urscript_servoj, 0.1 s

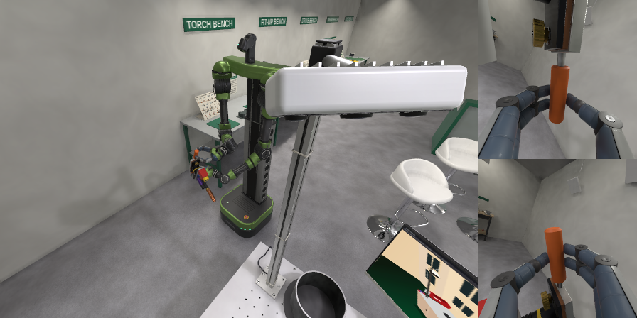R joints -54 10 104 118 56 -63, 565 76 1182, 86 -48 18, -51 -75 43, 17, tips 0 -19 144, 12 15 146, -12 16 146. L joints -21 -3 71 134 -63 -29, 547 -46 952, 89 -43 16, -46 -78 43, 16, tips 0 18 144, 12 -16 145, -12 -15 145. Torso joints 686. Base. Camera 1087 935 1866, -58 -56 -59, -70 71 1
servoj([-0.9476, 0.1807, 1.8138, 2.0662, 0.9802, -1.0941]) # right
rq_move(220) # right
set_thumb([0.000, -0.019, 0.144]) # right
set_index([0.012, 0.015, 0.146]) # right
set_middle([-0.012, 0.016, 0.146]) # right
servoj([-0.3667, -0.0562, 1.2381, 2.3425, -1.1001, -0.5091]) # left
rq_move(222) # left
set_thumb([0.000, 0.018, 0.144]) # left
set_index([0.012, -0.016, 0.145]) # left
set_middle([-0.012, -0.015, 0.145]) # left
set_torso([0.686])
set_base([0.000, 0.000, 0.0000])

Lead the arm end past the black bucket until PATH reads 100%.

servoj([-0.9563, 0.1753, 1.8283, 2.0551, 0.9887, -1.0932]) # right
rq_move(250) # right
set_thumb([0.000, 0.011, 0.129]) # right
set_index([0.012, -0.007, 0.136]) # right
set_middle([-0.012, -0.006, 0.135]) # right
servoj([-0.3714, -0.0691, 1.2580, 2.3438, -1.0932, -0.5127]) # left
rq_move(252) # left
set_thumb([0.000, -0.010, 0.130]) # left
set_index([0.012, 0.007, 0.134]) # left
set_middle([-0.012, 0.006, 0.135]) # left
set_base([0.041, 0.004, 0.0584])
